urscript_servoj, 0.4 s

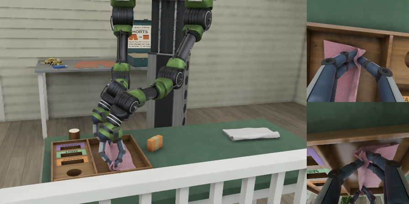R joints -25 18 83 -35 -75 -99, 630 -16 41, 23 20 -95, -67 74 0, 0, tips 0 5 141, 12 20 145, -12 21 145. L joints -10 38 51 16 -48 129, 776 114 42, 23 21 -95, 67 -74 0, 0, tips 0 6 145, 12 -10 146, -12 -9 146. Torso joints 629. Base. Camera 1629 627 575, -89 -37 -28, -39 92 3
servoj([-0.4405, 0.3165, 1.4462, -0.6077, -1.3004, -1.7219]) # right
rq_move(255) # right
set_thumb([0.000, 0.005, 0.141]) # right
set_index([0.012, 0.020, 0.145]) # right
set_middle([-0.012, 0.021, 0.145]) # right
servoj([-0.1688, 0.6600, 0.8971, 0.2865, -0.8417, 2.2450]) # left
rq_move(255) # left
set_thumb([0.000, 0.006, 0.145]) # left
set_index([0.012, -0.010, 0.146]) # left
set_middle([-0.012, -0.009, 0.146]) # left
set_torso([0.629])
set_base([0.000, 0.000, 0.0000])

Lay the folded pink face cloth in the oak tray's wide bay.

servoj([-0.4261, 0.3230, 1.4479, -0.6008, -1.2991, -1.7370]) # right
rq_move(203) # right
set_thumb([0.000, -0.026, 0.146]) # right
set_index([0.012, 0.018, 0.146]) # right
set_middle([-0.012, 0.019, 0.146]) # right
servoj([-0.1761, 0.6808, 0.8701, 0.2825, -0.8337, 2.2505]) # left
rq_move(203) # left
set_thumb([0.000, 0.023, 0.145]) # left
set_index([0.012, -0.021, 0.147]) # left
set_middle([-0.012, -0.021, 0.146]) # left
set_base([0.000, 0.000, -0.0004])
